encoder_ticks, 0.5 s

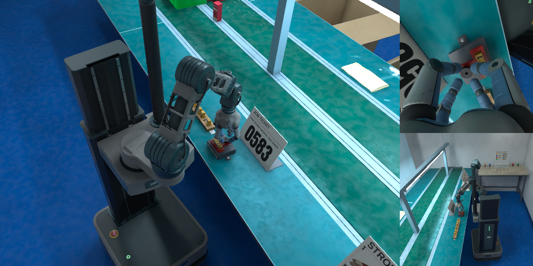R joints -10 -96 27 113 0 40 -84, 124 377 822, 0 0 -100, -99 -17 0, 31, tips 0 -25 157, 25 0 158, 0 25 157, -25 0 158. Torso joints 550. Base. Camera 893 -336 1935, -55 41 -72, 59 80 0
1938,954,2356,3330,2045,2508,1096,31,0,-25,157,25,0,158,0,25,157,-25,0,158,550,0,0,2048

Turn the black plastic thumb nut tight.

1967,921,2384,3313,2052,2494,618,31,0,-25,158,25,0,158,0,24,157,-25,0,157,552,0,0,2048
